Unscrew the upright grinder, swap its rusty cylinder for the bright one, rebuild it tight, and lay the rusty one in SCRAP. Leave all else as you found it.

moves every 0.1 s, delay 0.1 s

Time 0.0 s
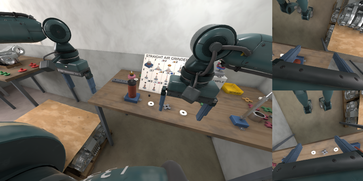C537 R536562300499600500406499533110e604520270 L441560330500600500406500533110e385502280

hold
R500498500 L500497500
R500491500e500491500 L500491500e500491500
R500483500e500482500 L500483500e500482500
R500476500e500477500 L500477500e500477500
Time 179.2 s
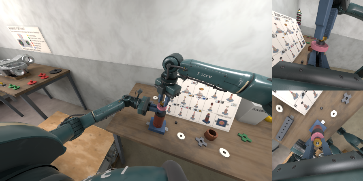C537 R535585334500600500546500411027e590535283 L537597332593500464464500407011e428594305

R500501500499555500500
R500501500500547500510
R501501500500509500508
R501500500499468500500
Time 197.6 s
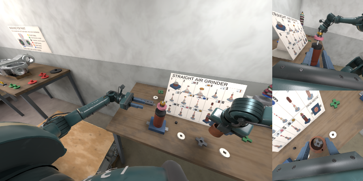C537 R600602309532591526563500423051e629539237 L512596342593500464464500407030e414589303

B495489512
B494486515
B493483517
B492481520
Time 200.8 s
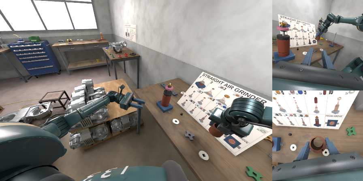C537 R600603309532591526563500423051e628539237 L512596342593500464464500407030e414589304

B491478524
B491481521
B493484517
B494486515
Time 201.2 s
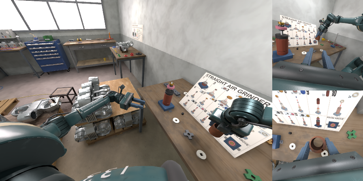C537 R600603309532591526563500423051e628539237 L512596342593500464464500407030e414589304

B495488512
B496491510
B497494506
B499497503
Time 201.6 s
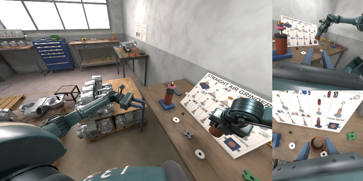C537 R600603309532591526563500423051e628539237 L512596342593500464464500407030e414589303

hold
hold
hold
hold
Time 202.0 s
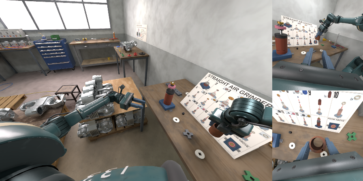C537 R600603309532591526563500423051e629539237 L512596342593500464464500407030e414589302

R508498486500502500500
R517497472500504500500
R524496462500505501500
R527495457500505501500
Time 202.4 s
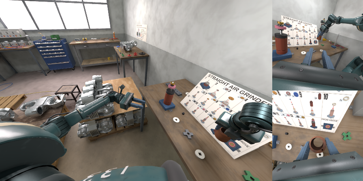C537 R605602301532591525560500420051e631539231 L512596342593500464464500407030e414589302

R528496456500505500500
R528496455499505500500
R528496455499505500500
R528495455500505500500
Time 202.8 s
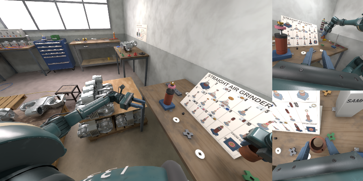C537 R617601282533592522554500416051e632540206 L512596342593500464464500407030e414589302

R528496455500505500500
R528496455499505500500
R529496455499505500500e474508448
R529495457500505500500
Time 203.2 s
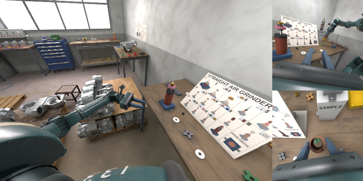C537 R630599262534592519548500412051e625542181 L512596342593500464464500407030e414589302

R531496458500505500500
R534497459499505500500
R537498462500505500500
R539498465500505499500e481503481
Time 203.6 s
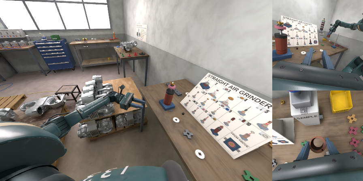C537 R643598244535592516542500409051e613544162 L512596342593500464464500407030e414589302

R542498467500505499500e486504487
R543498470500505500500e492504493
R543498471500505500500
R544499470499505499500
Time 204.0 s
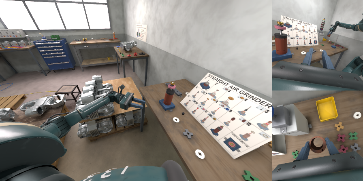C537 R662598229536592514535501406051e606546156 L512596342593500464464500407030e414589302

R545500472499505499500e504501504
R546502476500505499500e509503509
R548508485500505499500e516499515
R549513495500505499500e523500524
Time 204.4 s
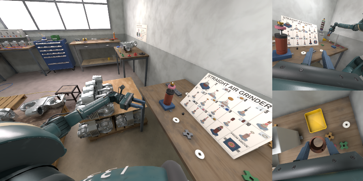C537 R682599218538592511528500404051e608546157 L512597342593500464464500407030e414589302

R546517507500505499500
R545520516500505499500
R541524522499505500500
R538524525500505500500
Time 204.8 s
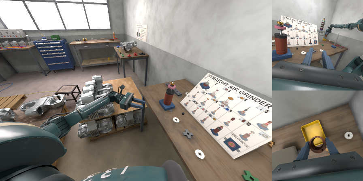C537 R702608220539592508520500402051e619545170 L512596342593500464464500407030e414589302

R532520522500505499500
R524514516500505499500
R513507510
hold
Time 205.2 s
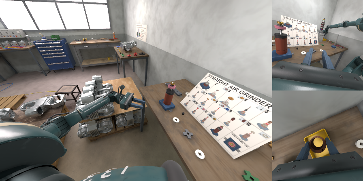C537 R715616228540592505513500401051e629542190 L512596342593500464464500407030e414589302

hold
hold
hold
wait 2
R489507497
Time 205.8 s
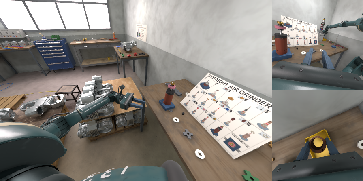C537 R715616228540592505513500401051e630542193 L512596342593500464464500407030e414589302

R480515493
R484521493
R493523497501500500500
R498522501
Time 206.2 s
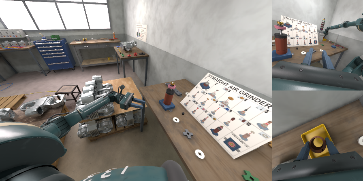C537 R710622226540591505513500401051e628543188 L512596342593500464464500407030e414589303

R500517500
R500512500
R500507500
R499505500
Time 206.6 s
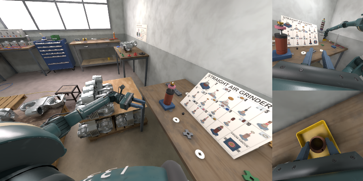C537 R709630226540591506513500401052e629543192 L512596342593500464464500407030e414589302

hold
hold
R499506500500500501510
hold
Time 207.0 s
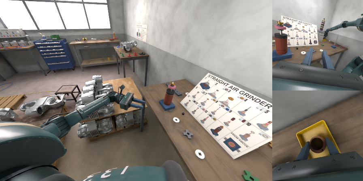C537 R710630226541591506513500401052e630543193 L512596342593500464464500407030e415589302

R500505500
hold
R500492499
R500479500
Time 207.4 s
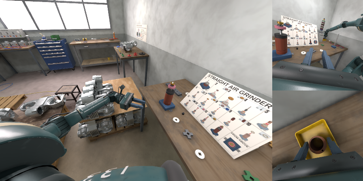C537 R709631226540592506513500401062e630543193 L512596342593500464464500407030e414589302

R500466500
R500454500
R501453500499500499500
R501460500
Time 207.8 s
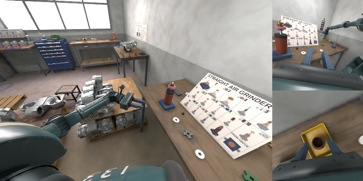C537 R709618226540592506513501401062e627543186 L512596342593500464464500407030e414589302

R500475499500500500500
R500489500
hold
hold
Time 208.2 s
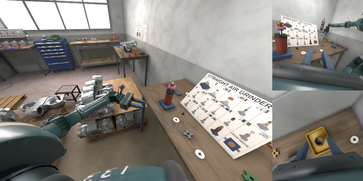C537 R709606226540591505513500401062e626542182 L512596342593500464464500407030e414589302

hold
hold
hold
hold
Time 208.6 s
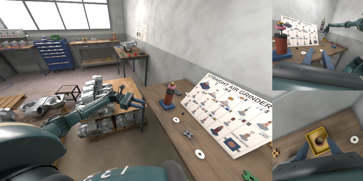C537 R709606226540591505513500401062e626542182 L512596342593500464464500407030e414589302

hold
hold
hold
hold
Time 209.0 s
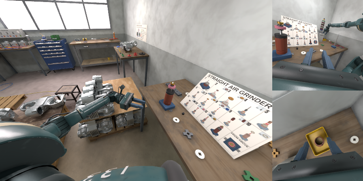C537 R709606226540591505513500401062e626542182 L512596342593500464464500407030e414589302

done
